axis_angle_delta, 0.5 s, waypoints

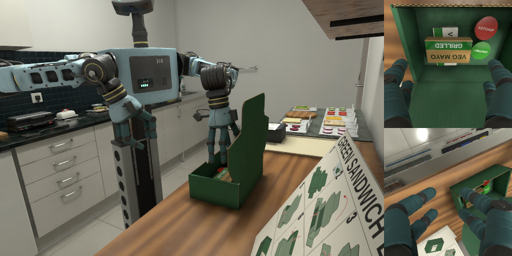R 390 -233 1052, 14 39 -91, 0 92 39, 32, tips 19 -24 131, 19 24 131, -19 24 131, -19 -24 131. L 540 -44 995, 14 4 -99, -28 96 0, 112, tips 19 64 132, 19 -65 131, -19 -64 132, -19 65 132. Base. Camera 969 -563 1247, -72 65 -25, 68 73 -6

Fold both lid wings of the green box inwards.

right position: 0.0 0.0 0.0; rotation: -0.93 -0.30 -0.21 0.1; gripper: 3.2; index: 0.0 -0.1 0.1; middle: 0.0 0.1 0.0; ring: 0.0 0.0 0.0
left position: 0.0 0.0 1.7; rotation: 0.55 0.80 0.22 0.3; thumb: 0.0 0.1 -0.1; index: 0.0 0.1 0.0; middle: 0.0 -0.1 -0.1; ring: 0.0 0.0 0.0
base: 0.0 0.0 0.0
